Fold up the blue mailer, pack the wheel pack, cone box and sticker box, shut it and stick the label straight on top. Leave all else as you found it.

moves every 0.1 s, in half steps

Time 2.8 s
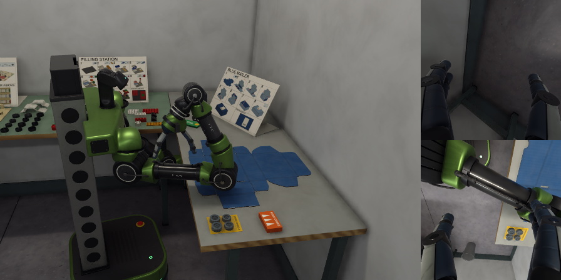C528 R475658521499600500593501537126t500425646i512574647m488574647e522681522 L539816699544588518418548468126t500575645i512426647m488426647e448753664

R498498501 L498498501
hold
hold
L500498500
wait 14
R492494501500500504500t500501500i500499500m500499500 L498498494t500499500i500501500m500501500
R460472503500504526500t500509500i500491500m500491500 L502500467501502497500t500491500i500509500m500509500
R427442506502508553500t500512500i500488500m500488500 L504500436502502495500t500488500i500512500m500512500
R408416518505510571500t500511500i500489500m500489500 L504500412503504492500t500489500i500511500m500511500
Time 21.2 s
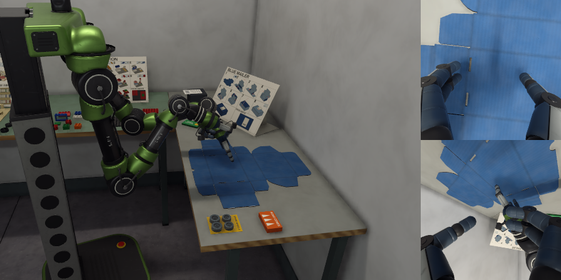C528 R518654549545577546415522547045t500469630i512531630m488531630e426677503 L531692586539591513520505402100t500559646i512442647m488442647e422663597

R435616515450466509500
R435618515449464508500
R435616515447460506500
R435618515446458505500
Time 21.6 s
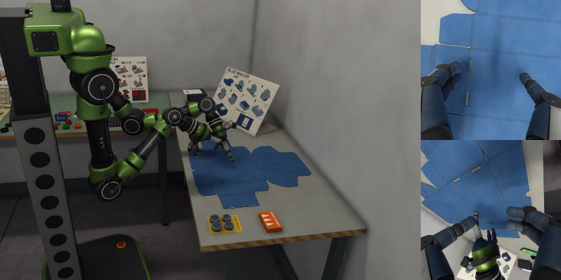C528 R507675551533590528406528521045t500469630i512531630m488531630e415678496 L531692586539591513520505402100t500559646i512442647m488442647e422663597

R432618514443454503500
R436612513447454502500
R454578510462466502500
R476540505481480501500
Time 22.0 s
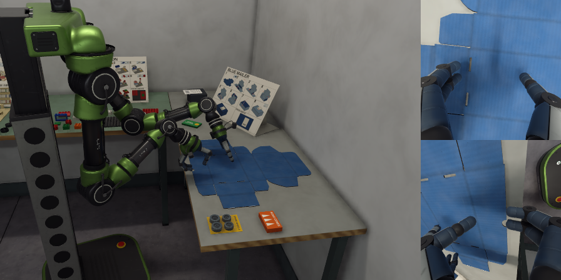C528 R496694552528596505405528485045t500469630i512531630m488531630e408678489 L531692586539591513520505402100t500559646i512442647m488442647e422663597

hold
hold
hold
hold
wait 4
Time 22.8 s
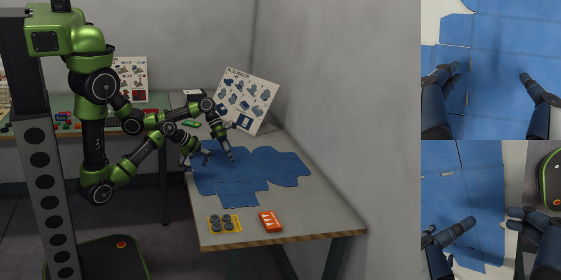C528 R496695552527596505405528483045t500469630i512531630m488531630e408678489 L531692586539591513520505402100t500559646i512442647m488442647e422663597

R496526501500502500500 L496528501
R496548501 L494552502
R496548501 L494552502
R496526501 L496528501
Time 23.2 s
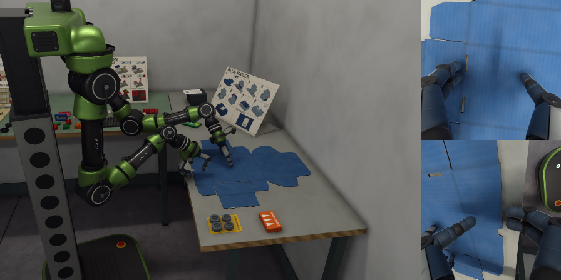C528 R495702553527596505405527484045t500469630i512531630m488531630e407677487 L530699587539591513520505402100t500559646i512442647m488442647e420664597

hold
hold
hold
L498504501503502501500
hold
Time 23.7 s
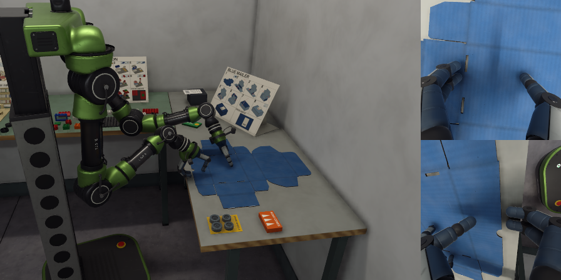C528 R495702553527596505405528484045t500469630i512531630m488531630e406677487 L530699587540591512519504402100t500559645i512442647m488442647e420664597

R500500500
R502500499
hold
hold
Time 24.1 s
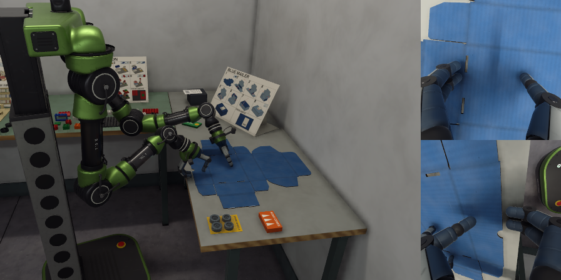C528 R495702553527596505405528484045t500468630i512531630m488531630e406677487 L530699587540591512519504402100t500559645i512442647m488442647e420664597

hold
L497506499t500499500
L497512499
L497520499
L496526501
L496532501
L496536501m500502501
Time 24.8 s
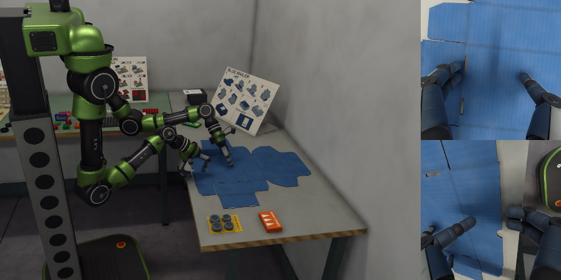C528 R495702553527596505405528484045t500469630i512531630m488531630e406677487 L530699586540591512519504402100t500558645i512442647m488441646e420664597

L496538501t500501501
L496542501
Lm500503502
hold
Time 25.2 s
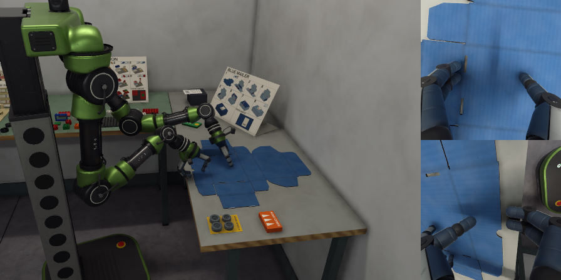C528 R495702553527596505405528484045t500469630i512531630m488531630e406677487 L530699586541590511519504402100t500558645i512442647m488440646e420664597

L497544503m500504502
hold
Lt500502501m500505502
hold
Lt500503500m500505502
Lm500505502
hold
R503506501 Lm500505502
R503510501
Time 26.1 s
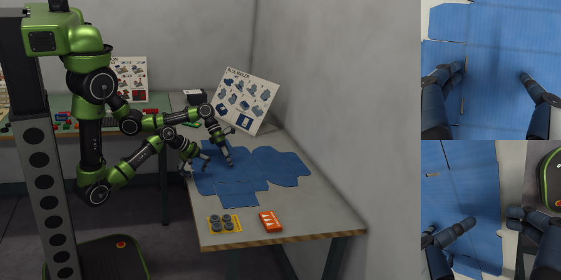C528 R495702553527596505405528484045t500468630i512531630m488531630e406677487 L530699587541590512519504402100t500559645i512442647m488441646e420664597

R503514501 Lm500506502
R504514500
R504502500
hold
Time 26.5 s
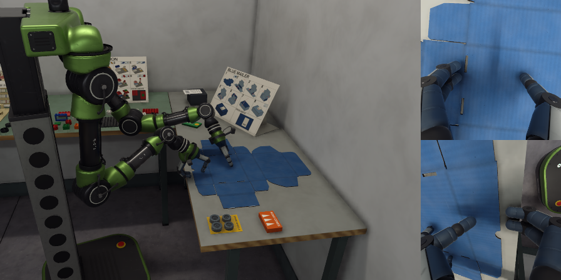C528 R495703553527596505405528484044t500469630i512530630m488530630e406677487 L530699587541590512519504402100t500559645i512442647m488441646e420664597

Ri500501501m500501501
hold
Ri500500501 Lm500506502
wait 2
R507504501 Lm500507503
R512504502
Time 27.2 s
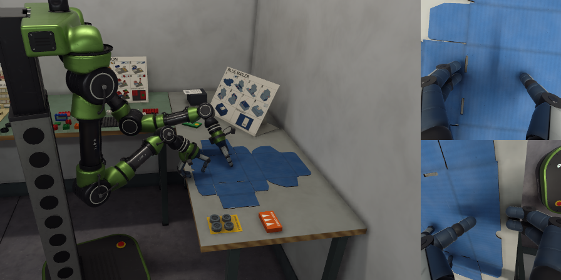C528 R495703553527596505405528484045t500469630i512530631m488531630e406677487 L530699587541590512519504402100t500559645i512442647m488441646e420664597

R516504502
R519504503 Lm500507502
R519504503
R519504503
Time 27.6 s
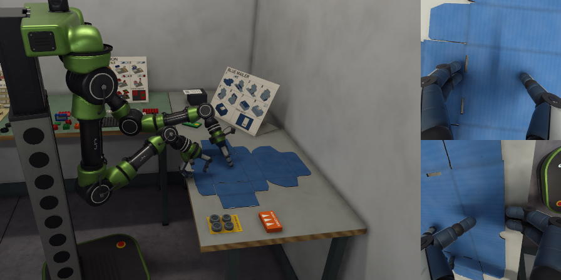C528 R497703553527596505405528484045t500469630i512530631m488531630e408678489 L530699587541590512519505402100t500559645i512442647m488441647e420664597

R519504503
R519504503 Lt500502501
R520506503m500499500
R503504501500500500500m500497500
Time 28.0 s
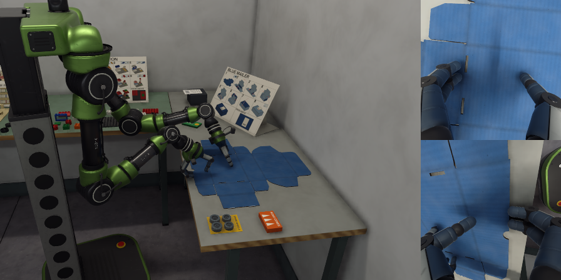C528 R498703553527596505405527484048t500468630i512534631m488534631e409678490 L530699587541590512519504402100t500559646i512442647m488442647e420664597

hold
Ri500495500m500494500
hold
Lm500507501
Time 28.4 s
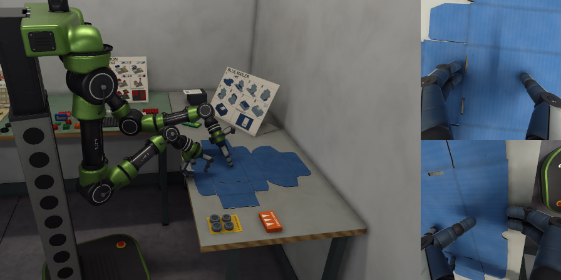C528 R498703553527596505405527484045t500468630i512531631m488531631e408678489 L530699587541590512519504402100t500559646i512442647m488442647e420664597

R507502501 Lt500501500i500502500m500504501
R512502502i500498500 Lt500496501i500504501m500505501
R514502503 Lt500493501i500505501m500506501
Rm500496499 Lt500495500i500503500m500505501
R512502502i500496499 Lt500497500i500501500m500505501
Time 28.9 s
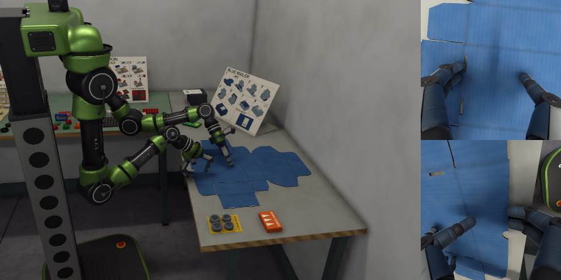C528 R498703553527596505405527484047t500469630i512533631m488533631e409678490 L530699586541590511519504402097t500558646i512446647m488440646e420664597

R512498502 Li500498499m500505501
R512494502i500495499m500494499 Lt500499501i500497500m500504502
R512490502i500494499m500493498 L497544503
R512484502 Lt500500501m500503502
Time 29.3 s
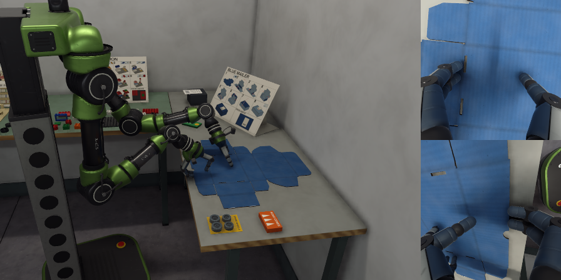C528 R498702553527596505405527484048t500469630i512533631m488533631e409678490 L530699586541590511519504402099t500558645i512444647m488440645e420664597

R514478503i500493498m500492498 Li500499500
R516472502 Lm500503501
R519470503i500492498m500491497
R521468504
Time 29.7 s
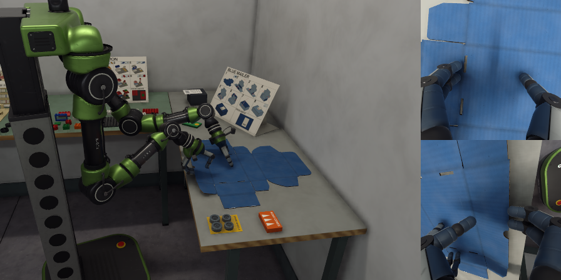C528 R499698553526596505405527484048t500469630i512533631m488533631e410678492 L531699586541590512519504402099t500558645i512443647m488440645e420664597

R526468505i500491497m500490497
R528468506
R531472507i500490497m500489497 L494546502
R533476506499500498500m500489497 Lt500500501
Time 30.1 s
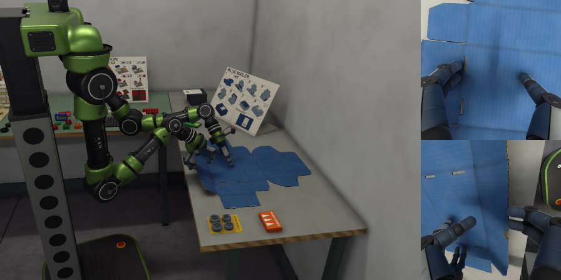C528 R502692554526596505405527483046t500469630i512532630m488532630e413678495 L531699586541590512519504402099t500558645i512443647m488440645e420664597

R535478507
R526486505
R491500499
R458520493i500496500m500495500
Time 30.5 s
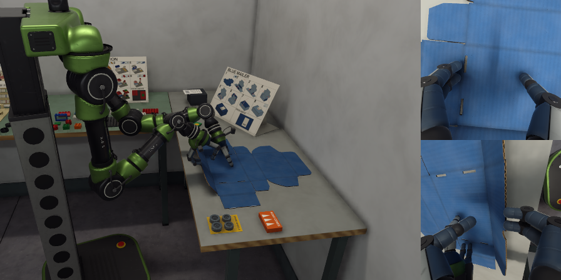C528 R504688554527596504405527483039t500468630i512525629m488524628e416678497 L531699586541590511519503402099t500558645i512443647m488440645e420664597

R449544492i500502501m500502501
R463560493i500506502m500507502
R482572499m500507502
R494568500i500504501
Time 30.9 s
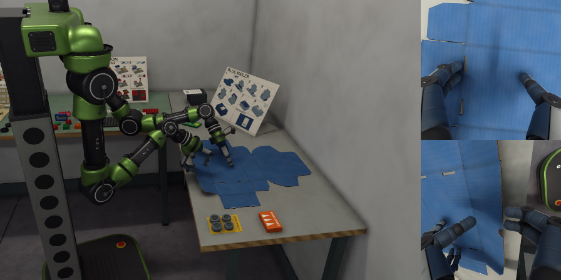C528 R497695553528596504405528483042t500469630i512528630m488527630e409678490 L531699586541590511519503402099t500558645i512443647m488440645e420664597

R500546500
hold
hold
R503504501m500501500
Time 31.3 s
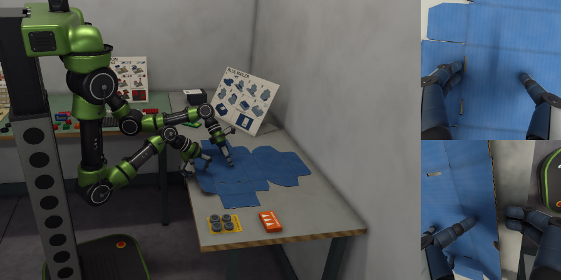C528 R496703553528596504405528484045t500469630i512530630m488530630e407677488 L531699586541590511519503402099t500558645i512443647m488440645e420664597

hold
R507504501
R523502504
R541500505501498502500
R553486504
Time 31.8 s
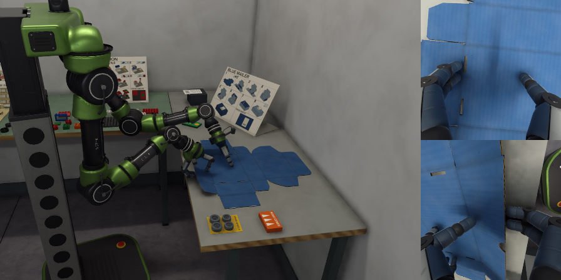C528 R500703553527596505405527483045t500469630i512530630m488531630e409678490 L531699586541590511519503402099t500558645i512443647m488440645e420664597

R556472501
R552460494
R549454487
R553454481m500499500
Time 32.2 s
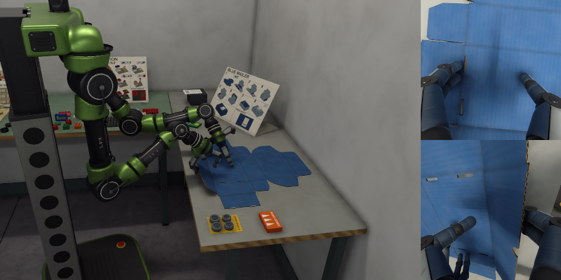C528 R508696552527596505405527483047t500469630i512532631m488533631e414678496 L531699586541590511519503402099t500558645i512443647m488440645e420664597

R560460478
R566470478i500497499m500497499
R572482480i500496499m500496499
R574496481i500495499m500495499
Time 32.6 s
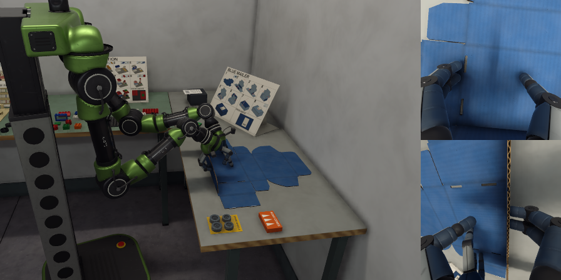C528 R519691549527596505405527483048t500468630i512533631m488533631e421678500 L531699586541590511519503402099t500558645i512443647m488440645e420664597

R574510485m500494499
R572524492i500494499
R562532499i500495498m500494498
R542526503i500495499
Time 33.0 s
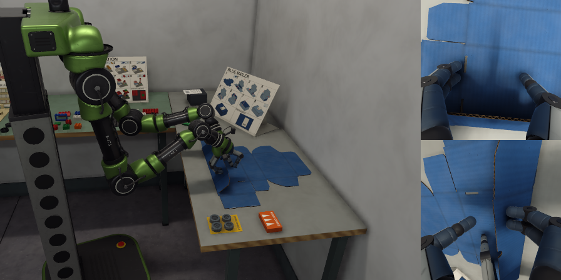C528 R528693548526596505405527483045t500468630i512531630m488531630e428677504 L531699586541590511519503402099t500558645i512443647m488440645e420664597

R522518502i500496499
hold
Ri500494500m500494500
R513512501m500493500
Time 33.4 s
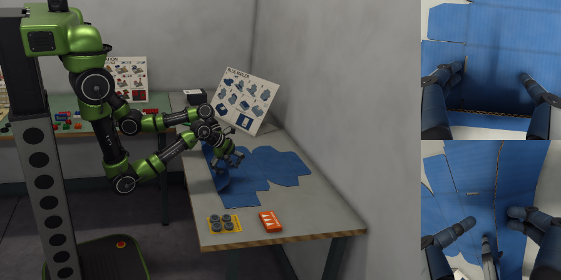C528 R530694548526596505405526483047t500469630i512532630m488532629e429677504 L531699586542590512520503402099t500558645i512443647m488440645e420664597

R506508500i500493501
R483494496m500492501
R458470491
R428434488i500494500
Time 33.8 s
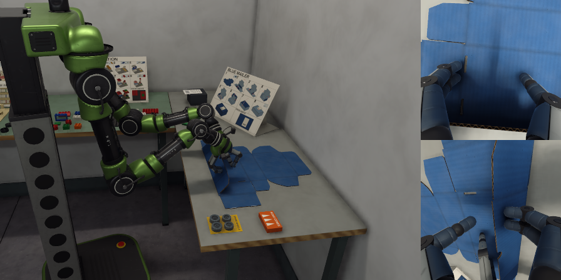C528 R525691547526596505405527483041t500468630i512527631m488527631e427677503 L531699586541590511520503402099t500558645i512443647m488440645e420664597

R423412486507506501500
R453426485527524508500i500502500m500499500
R491454482548542517500i500504500m500501500
R519478482563554522500i500505500m500504500
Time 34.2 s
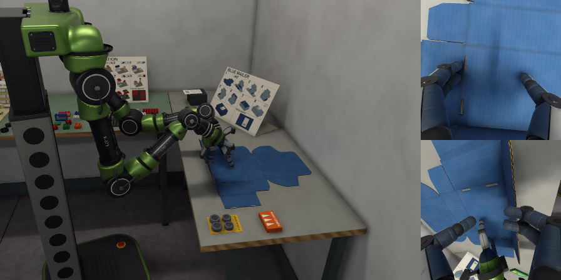C528 R518679544523596518403523502041t500468630i512528631m488526631e424678502 L531699586541590511520503402099t500558645i512443647m488440645e420664597

R526488483566558525500m500505500
R528490484566558525500
R529492486566558525500
R527494487565558528500
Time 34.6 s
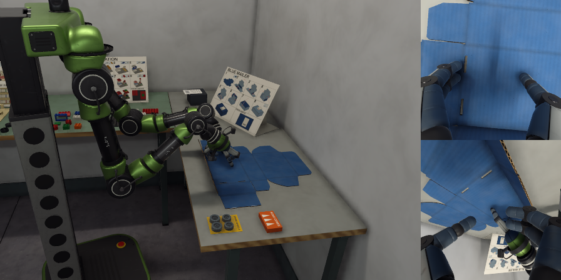C528 R522677543521587544407504536045t500468630i512530631m488530631e427677501 L531699586541590511520503402099t500558645i512443647m488440645e420664597

R527498487565558528500
R527500487564558530500
R527502487564560530500
R526504490563560533500
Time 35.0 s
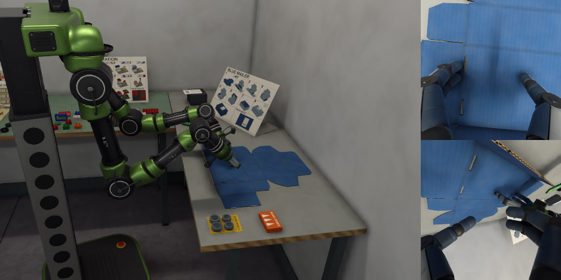C528 R527676541528567569430465563045t500468630i512530631m488530631e428677499 L531699586541590511520503402099t500558645i512443647m488440645e420664597

R526506490562560536500
R527506491560560536500
R527508491560560536500
R526510494558560537500
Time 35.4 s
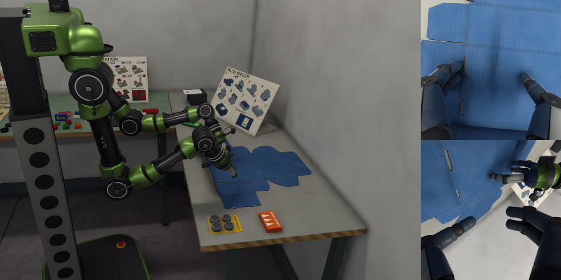C528 R531676539542548577465430562045t500468630i512530631m488530631e427678498 L531699586541590511520503402099t500558645i512443647m488440645e420664597

R527512493559560539500
R527514493558560541500
R527516493556560542500
R528520495555560545500
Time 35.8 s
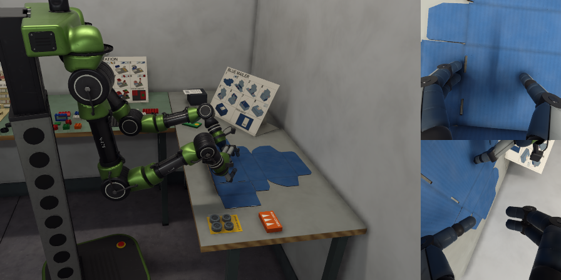C528 R536678538559535573504409540045t500468630i512530631m488530631e426678498 L531699586541590511520503402099t500558645i512443647m488440645e420664597

R530520494553560546500
R531522496552560548500
R531522496551558551500
R532524498549558552500
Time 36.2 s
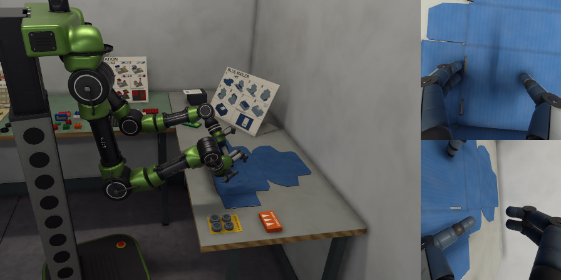C528 R540681537572533561536407508045t500468630i512530631m488530631e427678498 L531699586541590511520503402099t500558645i512443647m488440645e420664597

R533524495546558555500
R533526495544560556500
R535526497543558558500
R535530497541558559500
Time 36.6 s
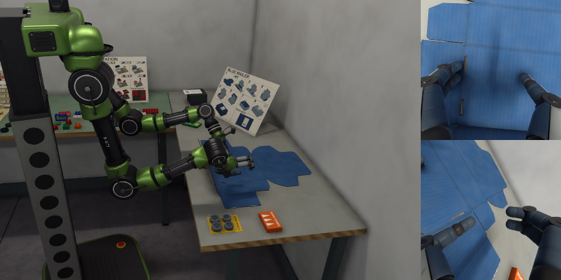C528 R546686536578546542561430464045t500468630i512530631m488530631e432677498 L531699586541590511520503402099t500558645i512443647m488440645e420664597

R537530496538556562500
R539532495535556566500
R539530495533554566500
R539532495530554570500
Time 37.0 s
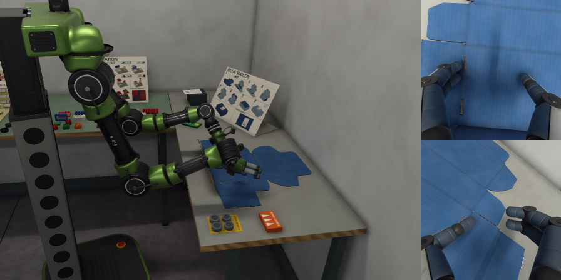C528 R551690535570565530565461435045t500468630i512530631m488530631e443674499 L531699586541590511520503402099t500558645i512443647m488440645e420664597

R538532493527552571500
R539532495524550575500
R538532493522548575500
R539532495519546579500
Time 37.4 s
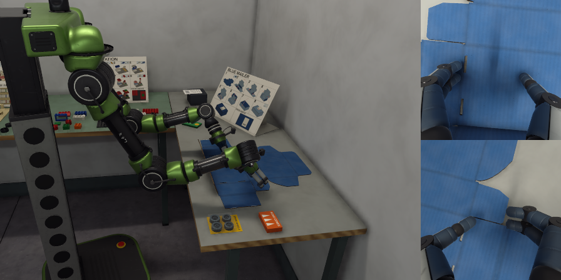C528 R558697534541588523547502412045t500468630i512530631m488530631e458668500 L531699586541590511520503402099t500558645i512443647m488440645e420664597

R538530493516542582500
R535528495512536584500
R528522495509530576500
R516514498506518552500
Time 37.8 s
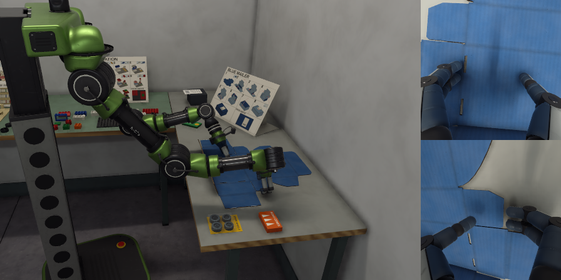C528 R562701533501597525521524405045t500468630i512530631m488530631e478655499 L531699586541590511520503402099t500558645i512443647m488440645e420664597

hold
R500504500
L494544502
hold
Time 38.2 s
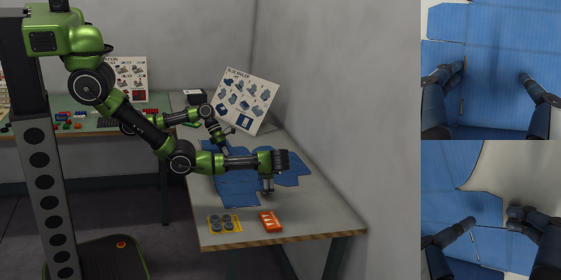C528 R562702532495597526518526405045t500468630i512530631m488530631e483650499 L531699586541590511520503402099t500558645i512443647m488440645e420664597

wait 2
R503504501
R503506503
hold
R503504501
